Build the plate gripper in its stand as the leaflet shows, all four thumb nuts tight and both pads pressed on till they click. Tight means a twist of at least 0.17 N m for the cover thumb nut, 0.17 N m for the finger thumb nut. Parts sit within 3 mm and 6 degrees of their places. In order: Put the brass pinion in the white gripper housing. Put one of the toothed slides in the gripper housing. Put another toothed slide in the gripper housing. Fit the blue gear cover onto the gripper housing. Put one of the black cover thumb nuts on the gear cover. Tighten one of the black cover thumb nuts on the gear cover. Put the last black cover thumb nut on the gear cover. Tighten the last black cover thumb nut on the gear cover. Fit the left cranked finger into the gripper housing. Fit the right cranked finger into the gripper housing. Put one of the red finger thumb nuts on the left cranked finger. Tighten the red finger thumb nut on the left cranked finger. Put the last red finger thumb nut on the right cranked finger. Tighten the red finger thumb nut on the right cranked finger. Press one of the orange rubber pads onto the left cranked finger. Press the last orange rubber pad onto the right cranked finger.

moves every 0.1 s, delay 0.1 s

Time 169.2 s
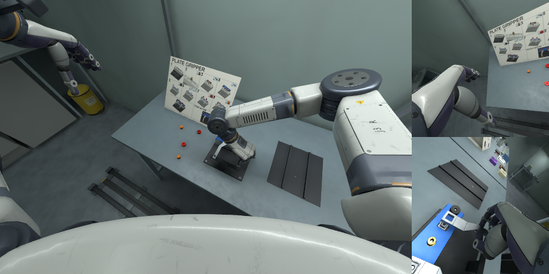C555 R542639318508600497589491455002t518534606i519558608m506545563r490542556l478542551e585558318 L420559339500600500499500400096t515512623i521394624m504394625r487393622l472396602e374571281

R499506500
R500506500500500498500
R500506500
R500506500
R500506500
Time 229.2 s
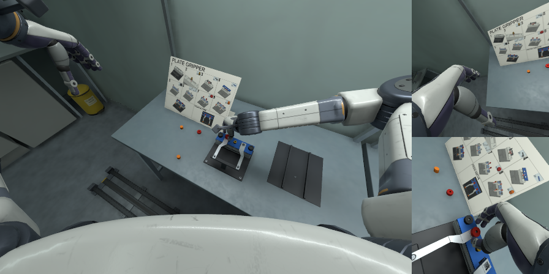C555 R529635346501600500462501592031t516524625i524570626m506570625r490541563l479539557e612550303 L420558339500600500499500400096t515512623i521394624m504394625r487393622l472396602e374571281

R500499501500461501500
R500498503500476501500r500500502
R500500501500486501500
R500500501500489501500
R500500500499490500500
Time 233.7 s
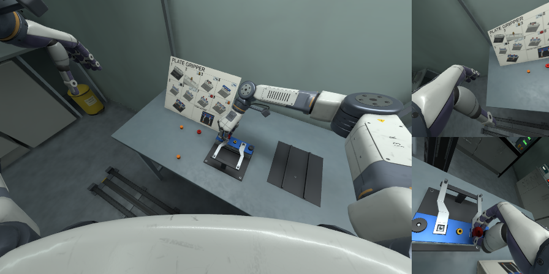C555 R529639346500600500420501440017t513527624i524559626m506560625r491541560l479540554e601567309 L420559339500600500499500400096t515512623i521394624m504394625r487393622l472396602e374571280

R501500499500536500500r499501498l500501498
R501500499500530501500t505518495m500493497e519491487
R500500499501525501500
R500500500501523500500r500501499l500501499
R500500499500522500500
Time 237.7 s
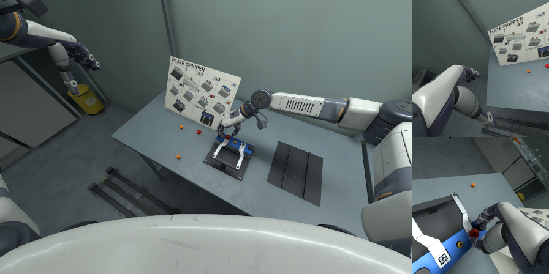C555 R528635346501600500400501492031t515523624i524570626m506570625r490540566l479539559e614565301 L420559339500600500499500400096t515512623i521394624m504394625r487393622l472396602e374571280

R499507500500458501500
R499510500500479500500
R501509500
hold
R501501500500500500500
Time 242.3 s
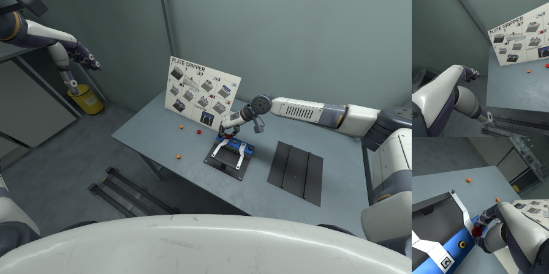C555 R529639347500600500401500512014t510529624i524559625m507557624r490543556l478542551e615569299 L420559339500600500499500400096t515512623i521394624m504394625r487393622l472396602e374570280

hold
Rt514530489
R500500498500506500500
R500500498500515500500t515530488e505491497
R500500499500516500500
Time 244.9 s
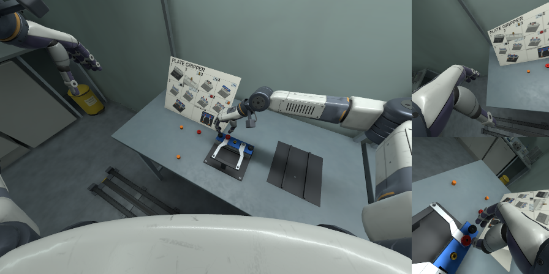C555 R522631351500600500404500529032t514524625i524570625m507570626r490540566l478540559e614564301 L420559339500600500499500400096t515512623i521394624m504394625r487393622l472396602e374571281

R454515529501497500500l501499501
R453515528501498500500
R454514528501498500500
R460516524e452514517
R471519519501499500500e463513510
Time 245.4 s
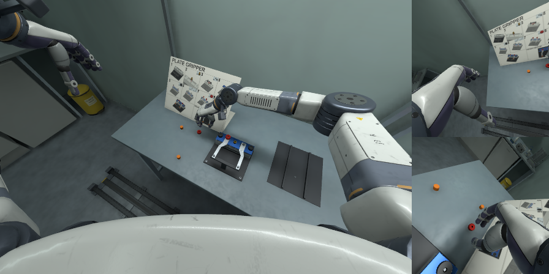C555 R499638365500600500403500524032t514524625i524570625m507570626r490540566l479539560e590570314 L420559339500600500499500400096t515512623i521394624m504394625r487393622l472396602e374571280

R483518511501499500500e476512505
R493510505e490507501
hold
hold
hold
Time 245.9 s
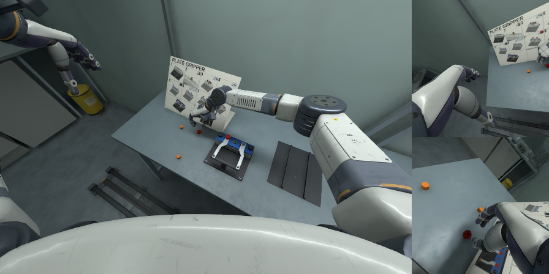C555 R493644369500600500403500523032t514524625i524570625m507570626r490540566l479539560e579574317 L420558339500600500499500400096t515512623i521394624m504394625r487393622l472396602e374570280

R500512500
R500524500
R500528499
R499523499500500501500
R500520500
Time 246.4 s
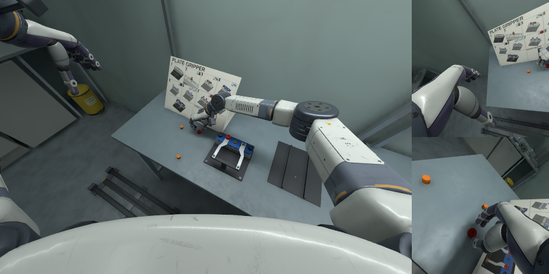C555 R493652368500600500403500523032t514524625i524570625m507570626r490540566l479539560e578579316 L420559339500600500499500400096t515512623i521394624m504394625r487393622l472396602e374570280

R500517500
R500511500
hold
hold
hold
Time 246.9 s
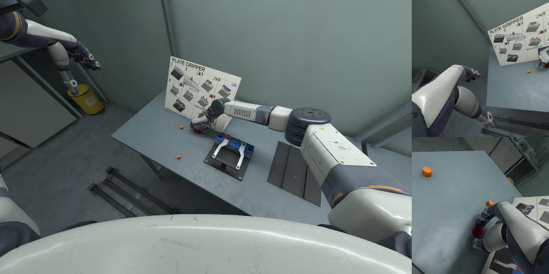C555 R493658368499600500403499523032t514524625i524570625m507570626r490540566l479539560e576584315 L420558339500600500499500400096t515512623i521394624m504394625r487393622l472396602e374570280

Rt501506500i500495500m500494500
hold
Rt500506500i500495500m500494500
Rt500505500i500495500m500494500
Rt500500499i500495500m500497500
Rt500504499i500499500m499498499
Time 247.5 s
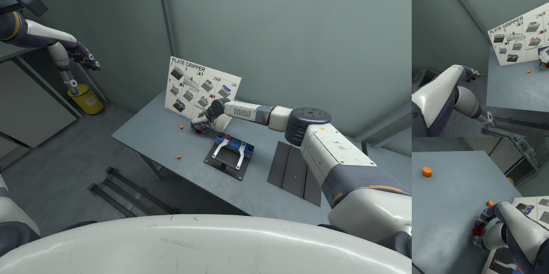C555 R493658368499600501403499523020t515528625i524564626m507563626r490540566l479539560e576584315 L420559339500600500499500400096t515512623i521394624m504394625r487393622l472396602e374570280

Rt501510497i499497499m499496498r500500499l500501498
Rt501516496i499496498m499494497r500500497l500500497
R500499500t501516496i499494498m500493497l501500497
R500496500t501515496i499493498r500500497l501500497
R500486500r500500497e502489504
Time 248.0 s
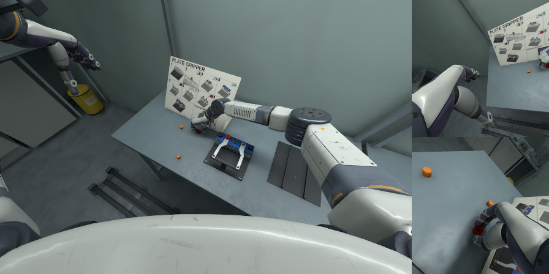C555 R493658368499600500403499524017t516531624i524564625m506563626r490540563l479539557e576583315 L420559339500600500499500400096t515512623i521394624m504394625r487393622l472396602e374570280

R500473500m500492497l500500498e507479505
R503461498500497500500t500514496r500500497l500500498
R510455494499492500500
R521460488500484500500r500501497l500501498
R533472481500475500500
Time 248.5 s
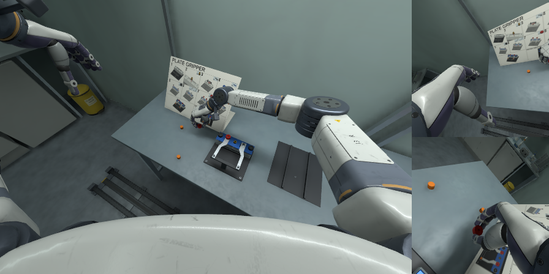C555 R496641367499600500401499517017t515531624i524564625m506563626r490540559l479539554e581575316 L420559339500600500499500400096t515512623i521394624m504394625r487393622l472396602e374570280

R542484475500467499500
R546489473499464500500r499501498l500501499e524499491
R546491473499463500500e521498491
R545492473499463500500e518497492
R546492472499463499500r500502499l500501499e516496493
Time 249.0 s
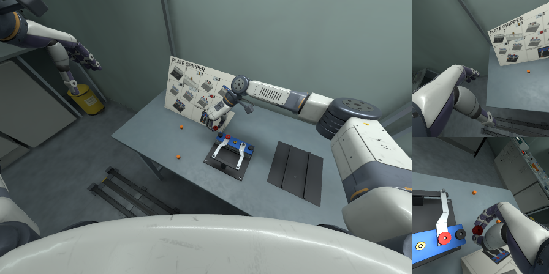C555 R516634354499600501408500461017t515531624i524564625m506563626r490541557l478541552e594573312 L420559339500600500499500400096t515512623i521394624m504394625r487393622l472396602e374571280

R547492472499463499500e516494493
R546492473499463500500e516492493
R546492472499463500500e517491492
R541495475499467499500e515493492
R533500481499474499500e511497493
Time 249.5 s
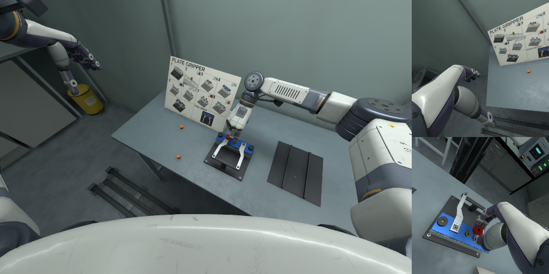C555 R539629341499600501449500414017t515531624i524564625m506563626r490543556l478542551e604569308 L420558339500600500499500400096t515512623i521394624m504394625r487393622l472396602e374570280

R522504487499482499500e506499496
hold
hold
hold
R500500500
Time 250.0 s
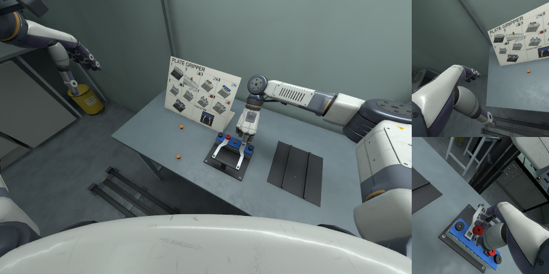C555 R547630336500600500468500405017t515531624i524564625m506563626r490543556l478542551e607569305 L420559339500600500499500400096t515512623i521394624m504394625r487393622l472396602e374570280

R501501500
R501505501
R500510502
R499512502
R500510501
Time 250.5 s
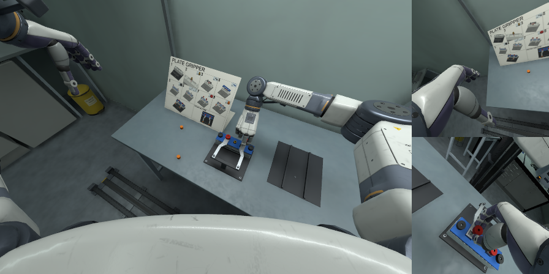C555 R547632337500600500468500405017t515531624i524564625m506563626r490543556l478542551e607570306 L420559339500600500499500400096t515512623i521394624m504394625r487393622l472396602e374570280

R500508500
R500506500
R500506500
R500505500
hold
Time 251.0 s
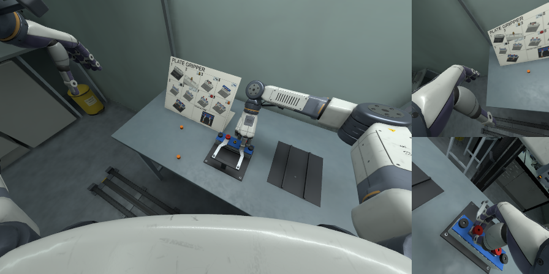C555 R547636337500600500468500405017t515531624i524564625m506563626r490543556l478542551e606572306 L420559339500600500499500400096t515512623i521394624m504394625r487393622l472396602e374570280

hold
hold
R500502500
R500504500500504500500
R500504499500524500500
R500502498500546500500t499514496i499492498m500493497e531500476
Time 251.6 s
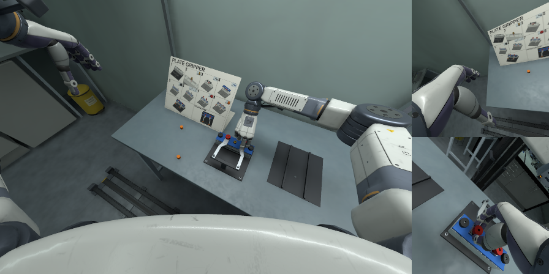C555 R547637337500600500466500406017t515531624i524564625m506563626r490543556l478542551e606573306 L420559339500600500499500400096t515512623i521394624m504394625r487393622l472396602e374570280

R501501498500559500500
R502500498500561500500
R501501499501562500500e539494459
R501500500501561500500t503514496i498494498
R501500500501554501500
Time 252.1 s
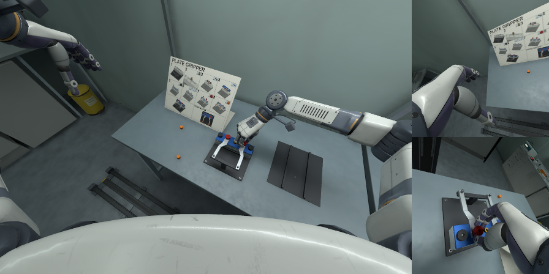C555 R547638336501600500405501470017t512531624i524562625m507563625r490543556l478542551e623572290 L420559339500600500499500400096t515512623i521394624m504394625r487393622l472396602e374571280

R501500500500546502500
R501501500500541501500
R500501500500539500500t504514496m499492497
R500501500501538500500
R500501500501538500500
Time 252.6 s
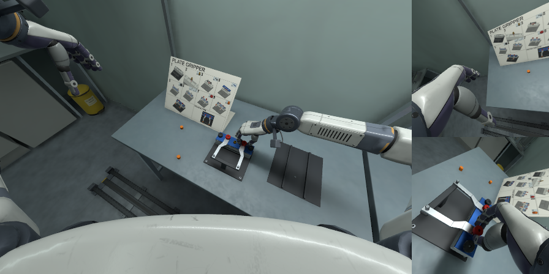C555 R547638336501600499413501549017t514531624i524563625m507563625r490543556l478542551e632569279 L420559339500600500499500400096t515512623i521394624m504394625r487393622l472396602e374571280

R501501500500539500500
R501500500500543500500
R501500500500546500500
R500501500500552500500
R500501501500557500500e470529530
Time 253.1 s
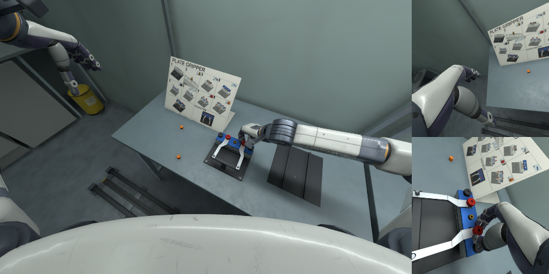C555 R547638336500600500474500597017t516531625i524564625m506563625r490543556l478542551e628578280 L420559339500600500499500400096t515512623i521394624m504394625r487393622l472396602e374571280

R500501501501561500500t500514496m500494498
R501500500500559499500
R500500500500541499500
R500500500499518499500
Rt500512496
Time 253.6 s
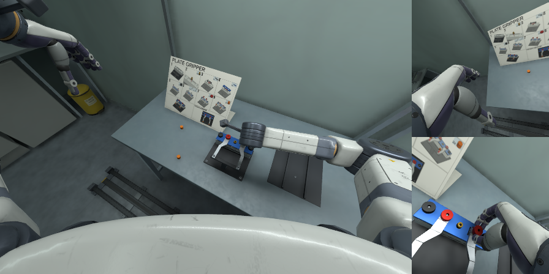C555 R547638336499600501555500583017t515531625i524563625m506563625r490543556l478542551e614590291 L420559339500600500499500400096t515512623i521394624m504394625r487393622l472396602e375570280

Rt501513496
Rt501514496
Rt500508498i499496499m500497499
R501498500t500501500i500499500m500499500
R501495500500489500500t500498500i500502500m500502500e510489497
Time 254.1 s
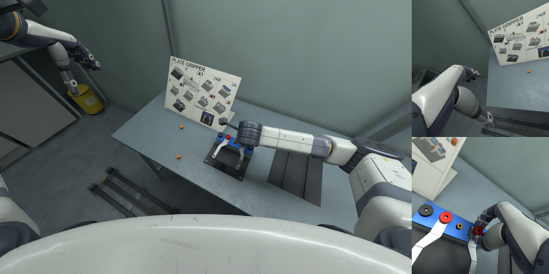C555 R547638336500600500558500581018t515530624i524563625m506563626r490543556l478542551e613591292 L420559339500600500499500400096t515512623i521394624m504394625r487393622l472396602e374570280

R501491500500467500500t500496500i500504500m500504500e527476485
R500489500500448500500t500494500i500507500m500507500r500499502l500499501e540468472
R500493499500439500500t500494500i500505500m500506500r500498504l501498503e542466464
R500498499500440501500t500497500r500497505l501498506e535470465
R500499500500446501500r500499506l500500504e525471474
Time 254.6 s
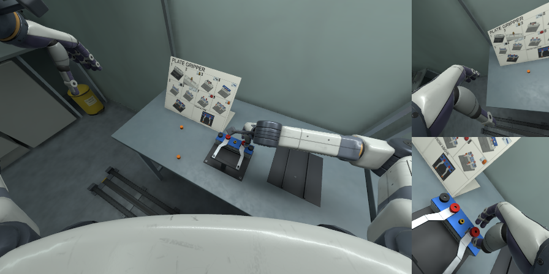C555 R547635336501600499491501600032t515523625i524570626m506570626r490541559l478540553e628577281 L420559339500600500499500400096t515512623i521394624m504394625r487393622l472396602e374571280

R499500500500452501500t500501500l500499503
R499499500500456501500r500500504l500500502
R500500500500458501500r500500502
R500499501500460501500r500500502l501500502
R500500501500461501500
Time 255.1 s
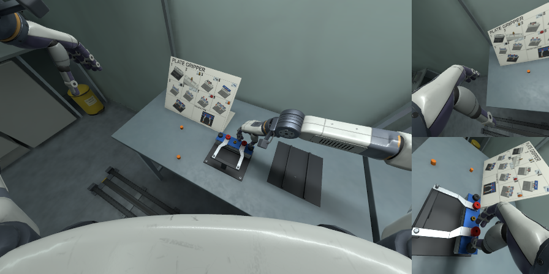C555 R547635336502600500427501568032t515524625i524570625m506571626r490540565l478540558e633569277 L420559339500600500499500400096t515512623i521394624m504394625r487393622l472396602e374571280

R499500501500461501500
R499499501500461501500
R499500500500457501500l500500501e485517518
R499500499499448500500
R499501499499441500500
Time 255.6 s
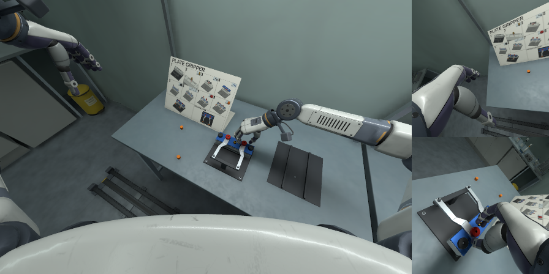C555 R547635337501600501400501505032t515524625i524570625m506571626r490541566l479539559e629570283 L420559339500600500499500400096t515512623i521394624m504394625r487393622l472396602e374571280

R499499501500438500500
R499501500500438500500e461503539
R499502500500438499500m500499500e459496538
R500505500500449499500e465492531
R501509500500471499500
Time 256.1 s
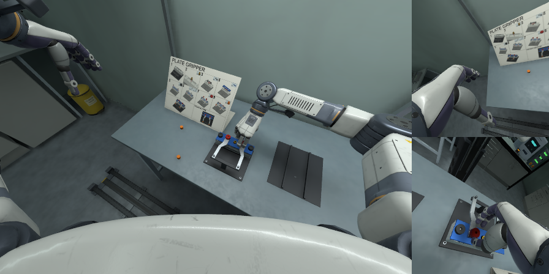C555 R547635336499600500454500411032t515524625i524570625m506570626r490541566l479539560e608573304 L420559339500600500499500400096t515512623i521394624m504394625r487393622l472396602e374571280

R501510500
hold
R501502500
hold
hold
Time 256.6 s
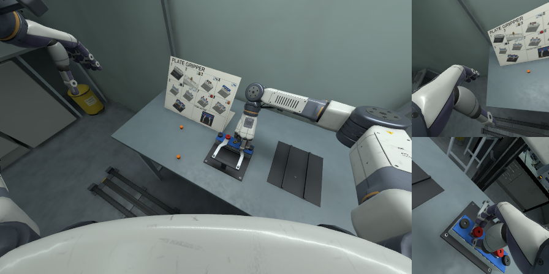C555 R547638336499600500468500405031t515524625i524570625m506570626r490541566l479539560e606574305 L420558339500600500499500400096t515512623i521394624m504394625r487393622l472396602e374570280

Rt500506500i500495500m500495500
Rm500494500
Rt500506500i500495500m500494500
Rt500500499i500495500m500494500
R500500500i500495500m500497500
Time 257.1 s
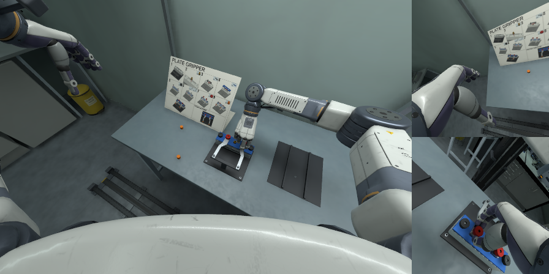C555 R547638336500600500468500405022t515528625i524565625m506564626r490541566l479539560e606574305 L420559339500600500499500400096t515512623i521394624m504394625r487393622l472396602e374570280

Ri500494500m500499499
Ri500494500
Rt501503500i500499500m500497499
Rt501509498i499497498m500494498r500500499l500500498
Rt501512498i499496498m500493498r500500497
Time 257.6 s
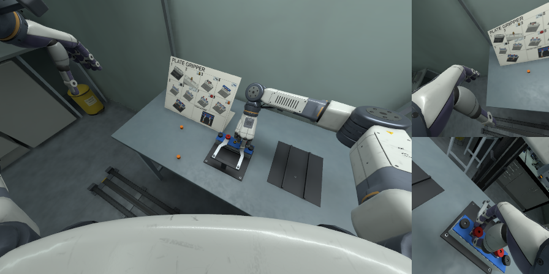C555 R547638336500600500468500405020t515526624i524561626m506562625r490541566l479539560e606574305 L420559339500600500499500400096t515512623i521394624m504394625r487393622l472396602e374570280

R500500501500503500500l501500497
R500500501500521499500i499495498r500500497
R500500501500544499500r500500497l501501498
R500500500500558500500i499494498l501500498e538499468
R501500500501562501500t502512497m499492497r500500497l500500498
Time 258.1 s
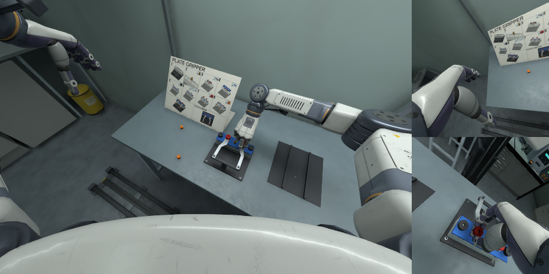C555 R547638336501600500434501424018t514528624i524560625m507562626r490541561l479540556e615574298 L420559339500600500499500400096t515512623i521394624m504394625r487393622l472396602e374570280

R501500500501562501500t503513496i499493498l500500498
R501500501501561501500t503514496m499491497r500501497l500500498
R501500501501554501500i498493498l500501498
R501500500501547501500r500501498l500501498e518490476
R501500500500542501500r499501498
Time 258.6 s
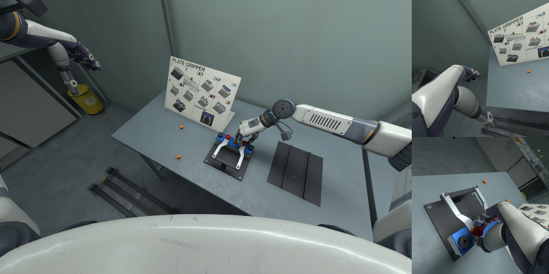C555 R547638337501600500400501507017t515529624i524560625m506561626r490541558l479540553e628572283 L420559339500600500499500400096t515512623i521394624m504394625r487393622l472396602e374570280

R501500500500540500500
R501500500500538500500r500501499l500501499
R501501499501537500500
R501501499501540500500
R501500500501544500500
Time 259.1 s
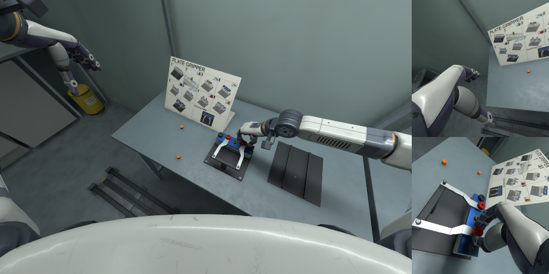C555 R547638336501600500427501568017t515529624i524561626m506561626r490542556l478542551e632571277 L420559339500600500499500400096t515512623i521394624m504394625r487393622l472396602e374570280

R501500500501548500500
R501500500500553500500
R501500499500558500500
R501500499500561499500
R500500499500559499500e455532534
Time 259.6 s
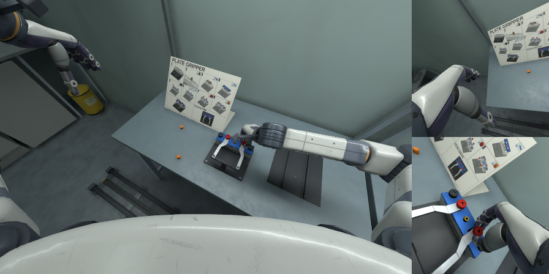C555 R547638337499600500505500600017t515529624i524561626m506561626r490542556l478542551e625583283 L420559339500600500499500400096t515512623i521394624m504394625r487393622l472396602e374570280

R500500499500541499500
R500500499500518498500
R501500499t501511498i499493498m500493497r499501499
Rt500509498i499494498m500494497
hold
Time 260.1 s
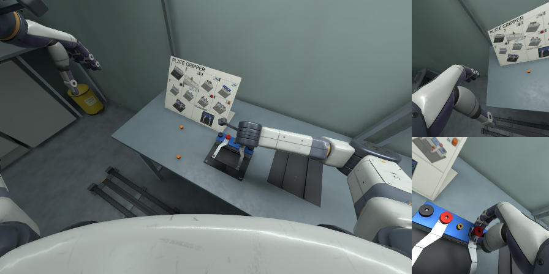C555 R547638336500600501558499581017t515529624i524561626m506561626r490543556l478542551e612592292 L420559339500600500499500400096t515512623i521394624m504394625r487393622l472396602e374570280

Rt501512497m500493497
R500499499t500507498i499497499m500496498
R501498499t500501500i500499500m500499500
R501495500500489500500t500498500i500502500m500502500
R501490500500467500500t500496500i500504500m500504500
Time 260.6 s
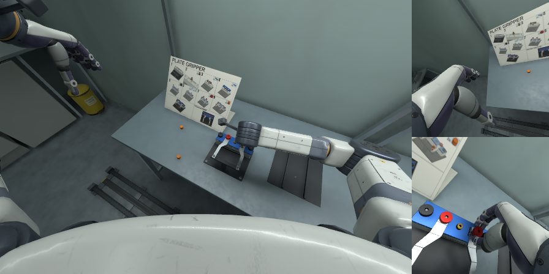C555 R547638336501600500557499582019t515527625i524561626m506561626r490543556l478542551e613592291 L420559339500600500499500400096t515512623i521394624m504394625r487393622l472396602e374570280

R500489500500448500500t500494500i500509500m500510500r500499502l500499501
R500493499499439500500t500495500i500508500m500508500r500498504l501498503e544463466
R500498499499441501500t500499500r501497505l501498506e536465468
R500499501500446501500t500502500m500501500r500499506l500500504
R499499501500451501500l500499503e517475484
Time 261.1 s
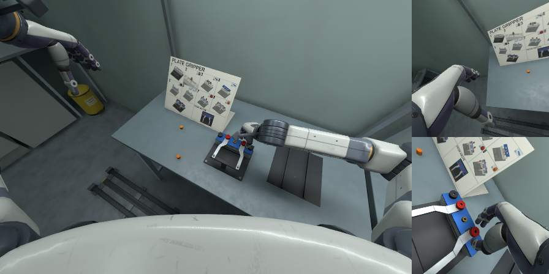C555 R547635337502600499481501598034t515521625i524570626m506570626r490541559l479540554e628579281 L420559339500600500499500400096t515512623i521394624m504394625r487393622l472396602e374571281

R499499500500455501500r500500502l500500502
R500499500500459502500i500499500r500500502
R501500501500461502500r500500502l501500502
R500500501500460501500r500500502
R499500501500459501500r500500502
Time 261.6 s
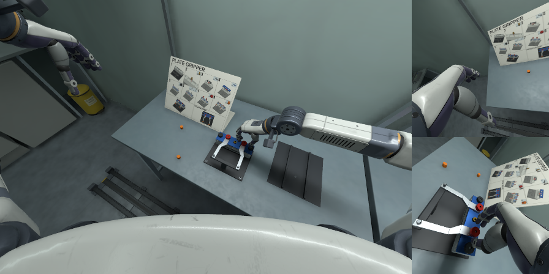C555 R547635336501600500418501557032t515524625i524570626m506571626r490540564l478540558e633570277 L420559339500600500499500400096t515512623i521394624m504394625r487393622l472396602e374570280

R499500501499459500500e489499519
R499499501499454500500l500500501
R499499500500446500500
R499500499499440500500e469506537
R499501499499438500500
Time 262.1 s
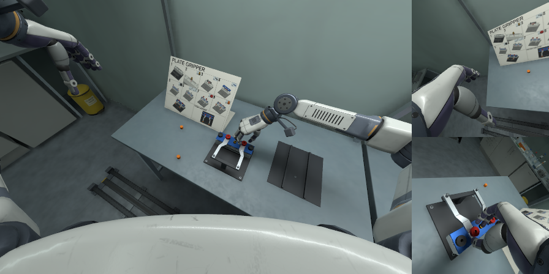C555 R547634337501600501404501472031t515524625i524570626m506571626r490540566l479539560e622571291 L420558339500600500499500400096t515512623i521394624m504394625r487393622l472396602e374570281

R499501500499438500500
R500504500500439499500e458501536
R500506500500453499500e467499526
R501509500500476499500e481501514
R501510499e494502504
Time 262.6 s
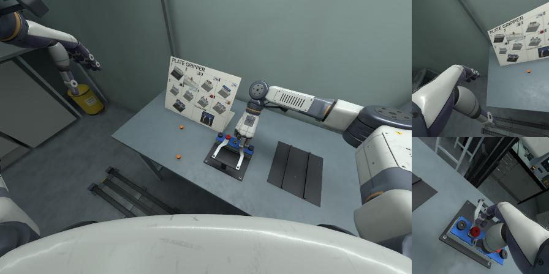C555 R547636336499600501462500407031t515524625i524570626m506571626r490540566l479539560e608572304 L420559339500600500499500400096t515512623i521394624m504394625r487393622l472396602e374571280

R502506499500499499500e498502501
hold
R500500500
hold
Rt500506500i500494500m500494500
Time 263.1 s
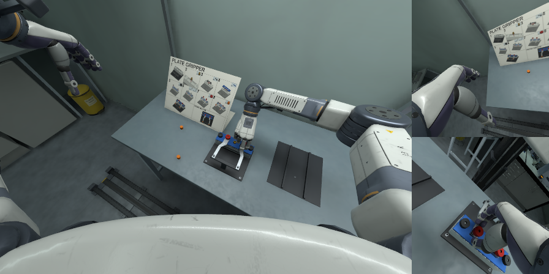C555 R547638336500600500468500405031t515524625i524570626m506571626r490540566l479539560e606573305 L420559339500600500499500400096t515512623i521394624m504394625r487393622l472396602e374571280

hold
Rt500506500i500494500m500494500
Rt500502500i500494500m500494500
Rt500500499i500494500m500494500
Rt500504499i499498499m500498499
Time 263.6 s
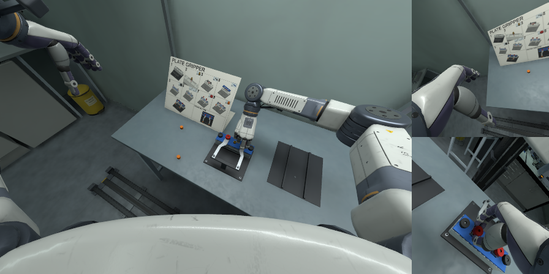C555 R547638336500600500468500405020t515528625i524563626m506564626r490540566l479539560e606573305 L420559339500600500499500400096t515512623i521394624m504394625r487393622l472396602e374571280

Rt501511497i499497498m500497497r500500498l500500498
Rt502518496i499496498m500496497r500500497
R500500500500506500500t502517495i499494498m499494497l501500497
R499500500500527500500t501515496r500500497
R499500500500548500500i498493498r500500497l501501497e532500475
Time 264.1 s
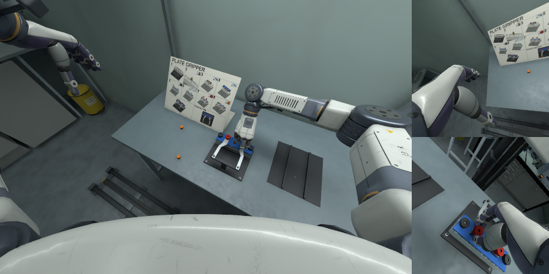C555 R547638336501600500462500407017t515531624i524562625m506563625r490540564l479539557e608574303 L420559339500600500499500400096t515512623i521394624m504394625r487393622l472396602e374571280

R501500500501559500500m500493497r500500497
R502500500501562501500r500500497l500500498
R501500500501561501500r500500497l500500498
R501500501501559501500e532490463
R500500500501552501500r500501497l500501498
